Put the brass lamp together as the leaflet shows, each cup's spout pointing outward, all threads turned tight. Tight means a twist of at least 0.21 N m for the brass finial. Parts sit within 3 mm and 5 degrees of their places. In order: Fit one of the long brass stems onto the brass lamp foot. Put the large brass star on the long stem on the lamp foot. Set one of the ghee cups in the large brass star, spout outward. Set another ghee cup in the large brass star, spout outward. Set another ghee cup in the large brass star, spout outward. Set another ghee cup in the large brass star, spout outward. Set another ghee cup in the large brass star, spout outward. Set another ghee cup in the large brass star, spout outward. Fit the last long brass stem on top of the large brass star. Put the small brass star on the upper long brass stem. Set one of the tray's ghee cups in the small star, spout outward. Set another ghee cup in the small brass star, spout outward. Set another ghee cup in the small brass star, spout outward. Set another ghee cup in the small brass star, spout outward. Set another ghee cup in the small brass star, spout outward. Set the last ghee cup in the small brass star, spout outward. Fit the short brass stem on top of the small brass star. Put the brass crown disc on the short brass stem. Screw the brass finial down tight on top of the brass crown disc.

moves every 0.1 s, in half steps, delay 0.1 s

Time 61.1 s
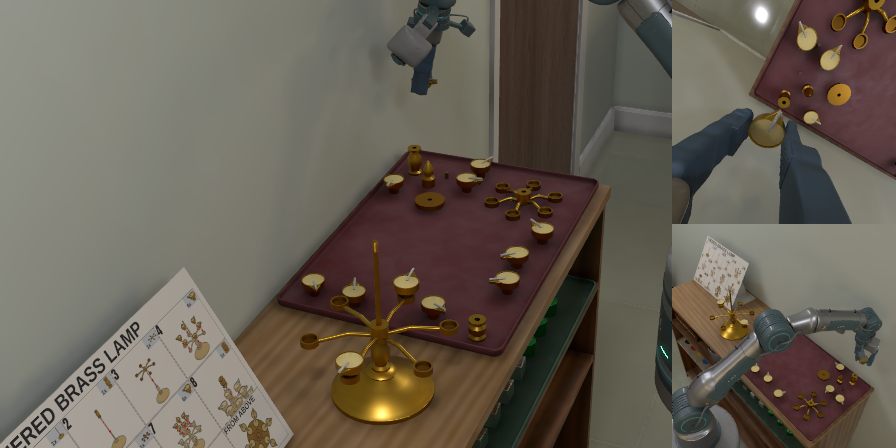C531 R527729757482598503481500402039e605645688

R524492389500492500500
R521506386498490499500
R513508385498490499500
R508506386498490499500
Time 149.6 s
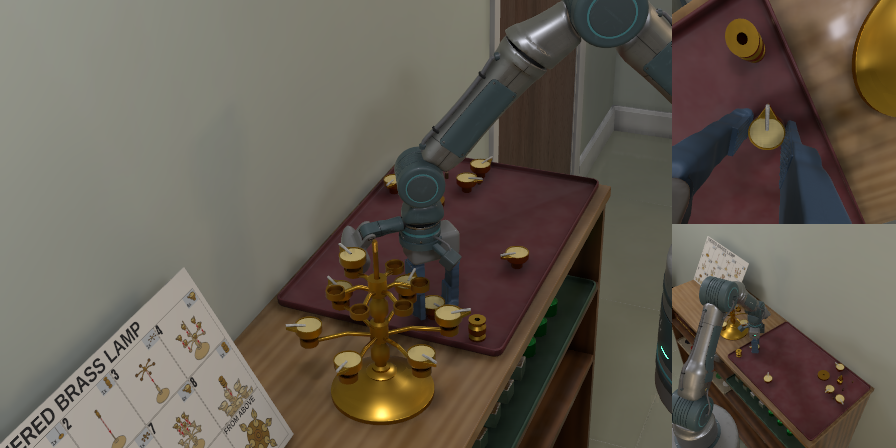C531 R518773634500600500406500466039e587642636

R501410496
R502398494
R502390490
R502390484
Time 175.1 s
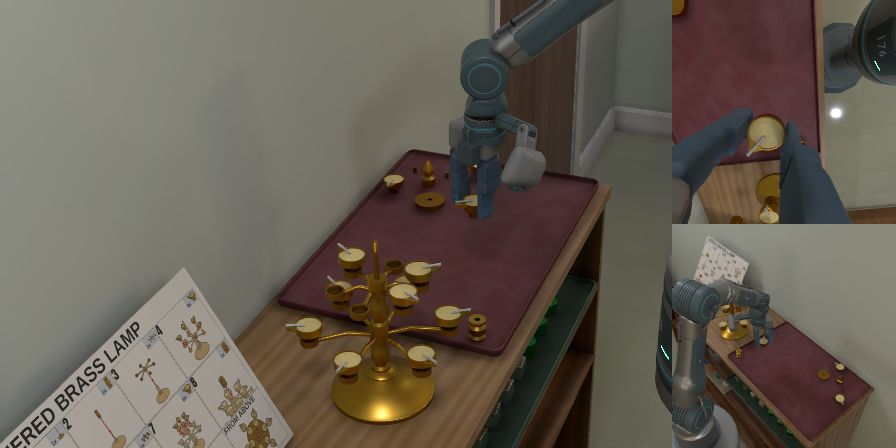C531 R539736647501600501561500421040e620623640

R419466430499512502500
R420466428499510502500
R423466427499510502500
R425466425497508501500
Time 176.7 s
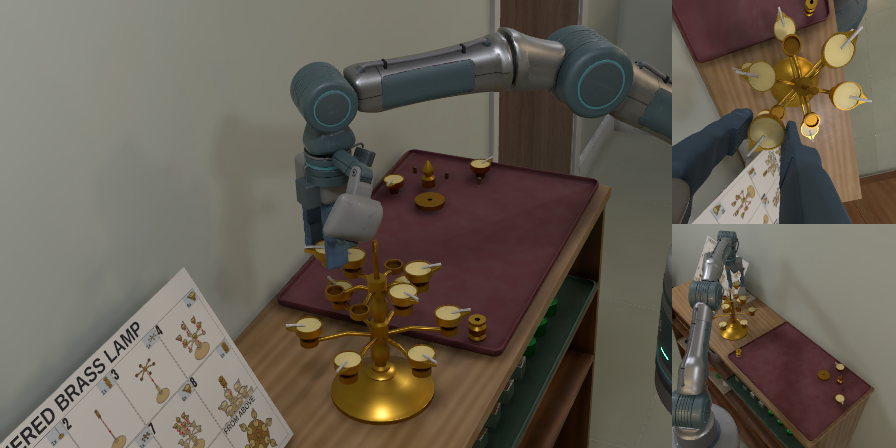C531 R482718583500600501550501413040e572666611

R497522497
hold
hold
hold
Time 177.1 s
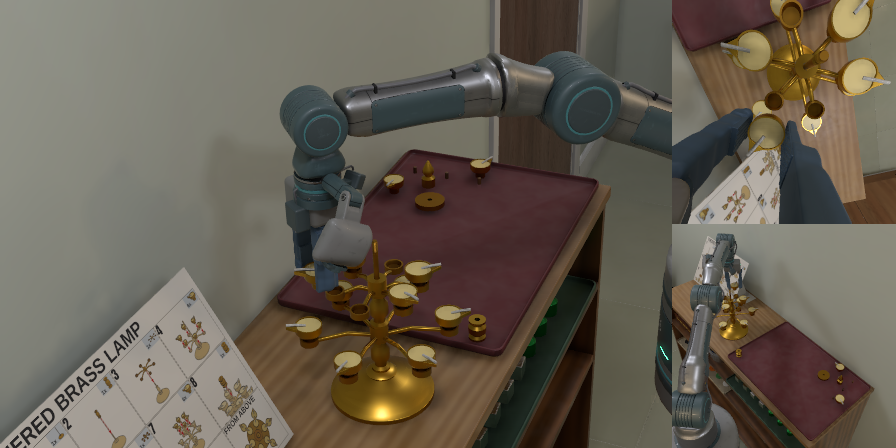C531 R481723582500600501550501413040e571667610

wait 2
R507498505
hold
R507496505
hold
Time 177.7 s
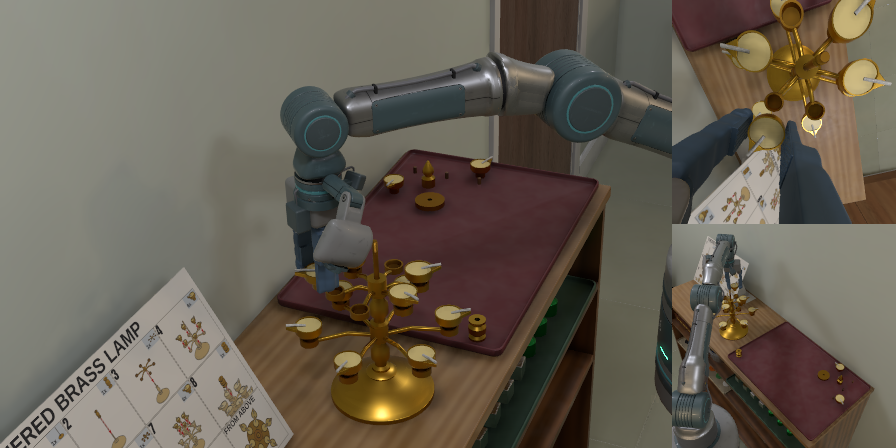C531 R481723582500600501550501413040e572667611

hold
hold
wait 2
R515502512
R527508521497502501500
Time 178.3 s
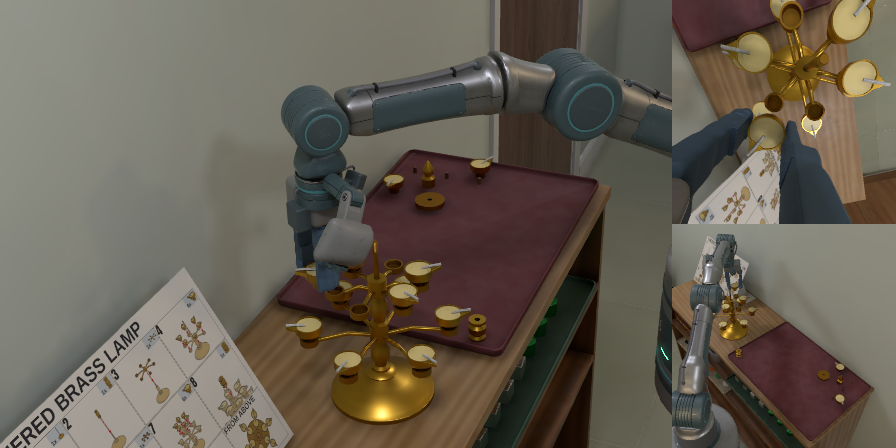C531 R482724583500600501550501413040e573665611

R530510524
R523510517
R512514509
R505516504
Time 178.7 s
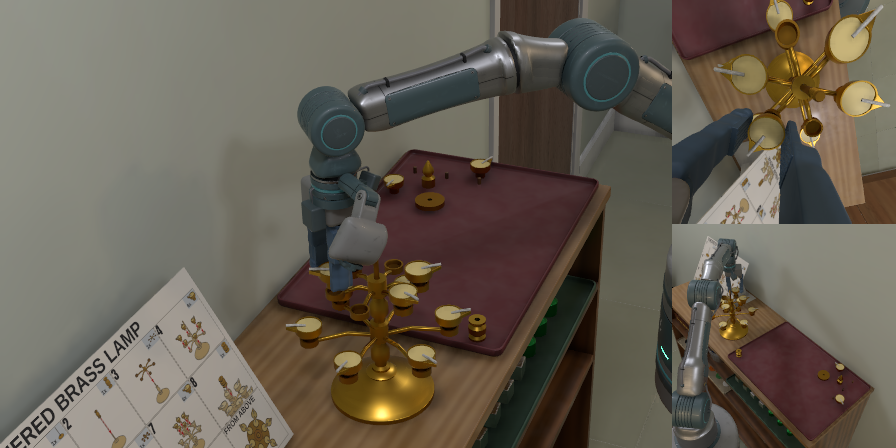C531 R486727586499600500549500413040e578657614

R503514503
R503510503499500502500
R504504501
R504500501
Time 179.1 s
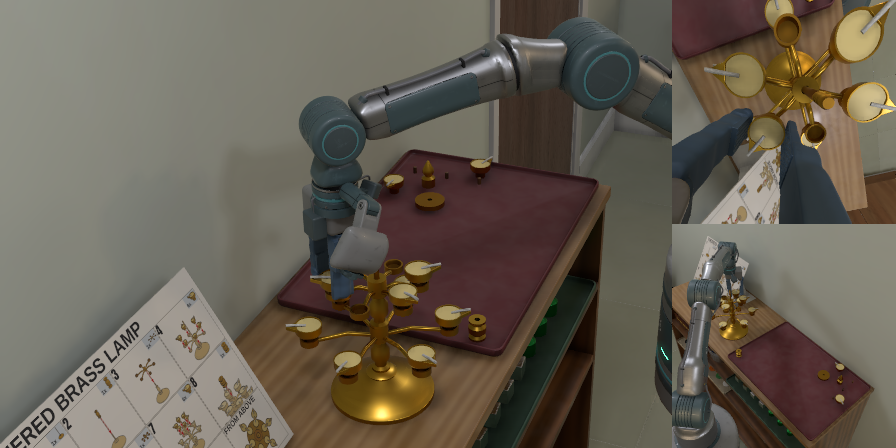C531 R486729586499600500549500413040e578656614

hold
hold
R503498503498500499511
hold
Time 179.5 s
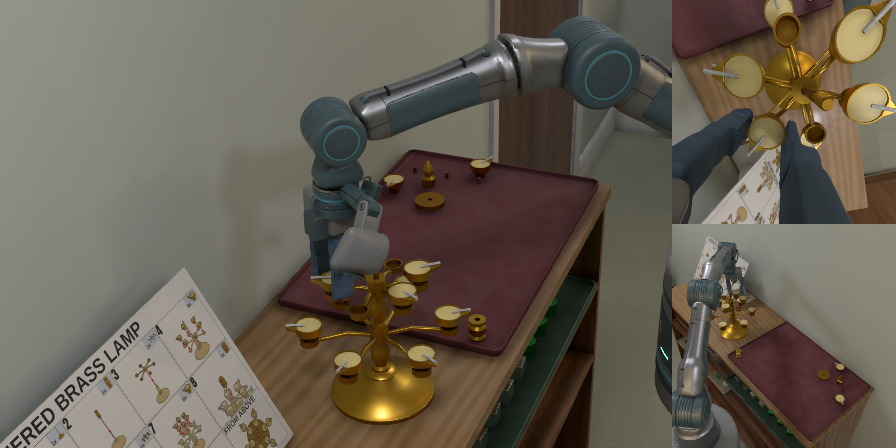C531 R486729586499600499549500413040e578656614

R503498503500500500500
hold
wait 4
R502496501
hold
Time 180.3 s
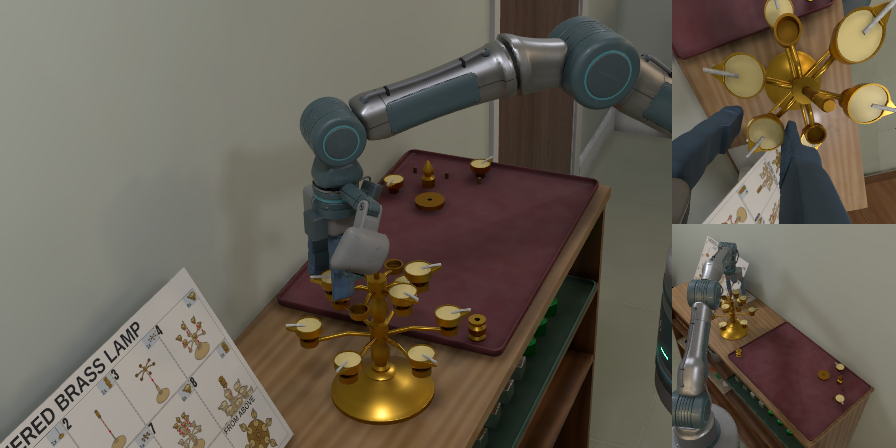C531 R486729586499600500549500413051e578656614

hold
hold
R506476500
R508452496
R509424499
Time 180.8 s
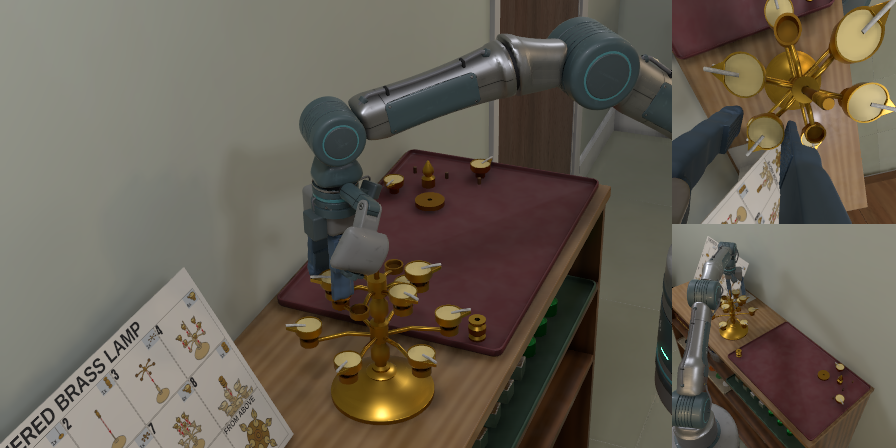C531 R486727586499600500549500413051e578656614

R507418509500498500500
R511446545500490500500
R517486581500484500500
R521514604500482500500
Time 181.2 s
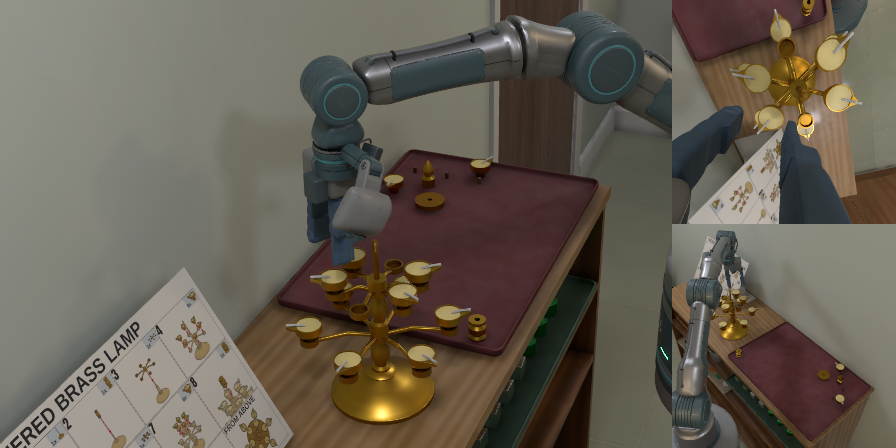C531 R488715590499600500553500415051e581651618

R522520606500480500500
R522526606502480501500
R522526608502480501500
R523528611502480501500
